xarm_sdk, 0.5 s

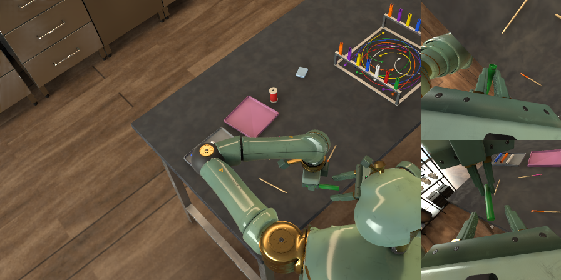R 377 129 102, -1 86 -50, 100 1 0, 59. L 377 202 110, 0 0 -100, 100 1 0, 14. Camera -343 149 1399, 53 26 -81, 23 -96 -16
right.set_servo_cartesian([377.3, 129.4, 102.2, -179.7, -59.9, 90.1])
right.set_gripper_position(458)
left.set_servo_cartesian([376.6, 202.1, 110.3, -179.9, 0.0, 90.5])
left.set_gripper_position(107)

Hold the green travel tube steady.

right.set_servo_cartesian([377.0, 124.6, 104.9, -179.6, -59.8, 90.0])
right.set_gripper_position(2)
left.set_servo_cartesian([376.6, 202.2, 110.2, -179.9, 0.0, 90.5])
left.set_gripper_position(0)
